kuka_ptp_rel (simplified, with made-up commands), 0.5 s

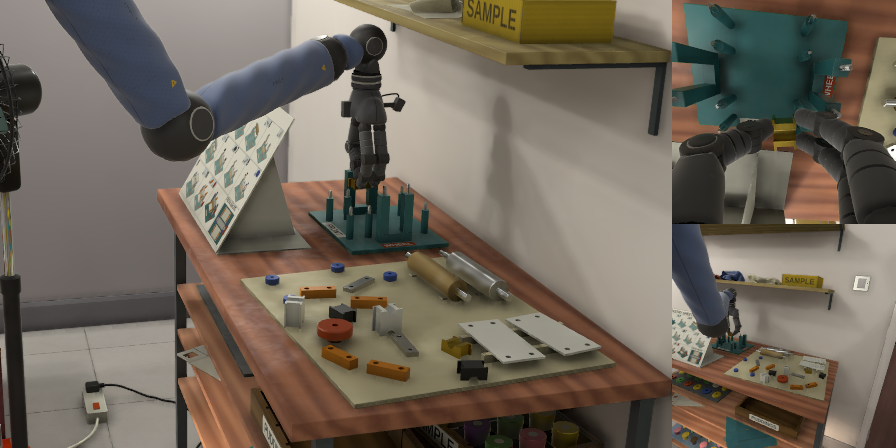R joints 27 15 5 74 34 -107 90, 832 -534 895, -2 -2 -100, -72 -70 3, 23, tips 0 -23 176, 15 21 178, -15 24 177. Torso joints 931. Base. Camera -1152 -1305 1464, 88 37 -30, 39 -92 4

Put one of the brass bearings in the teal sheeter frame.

PTP_REL {A1 3.68, A2 1.22, A3 2.88, A4 -6.53, A5 1.48, A6 1.99, A7 1.60}
GRIP(8.1)
